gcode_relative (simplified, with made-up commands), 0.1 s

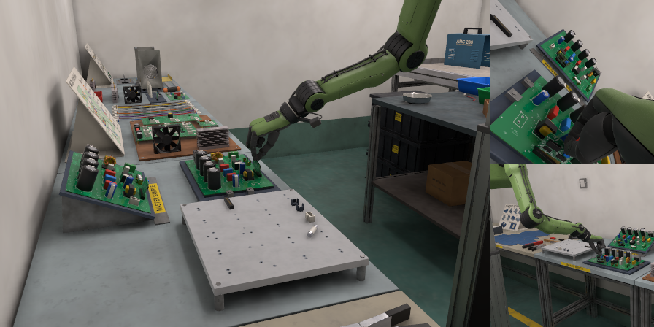R 439 -385 30, 19 -27 -94, 98 -2 21, 0, tips 14 43 123, 17 50 124, 7 43 69, -10 41 61. Base. Camera 795 728 414, -26 -91 -33, -96 28 -2

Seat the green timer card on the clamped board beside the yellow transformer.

G91 G1 X-0.8 Y-0.8 Z-0.1
M100 (thumb) 0.3 1.2 -0.6
M100 (index) 0.0 -1.0 -0.5
M100 (middle) 0.0 0.5 -1.0
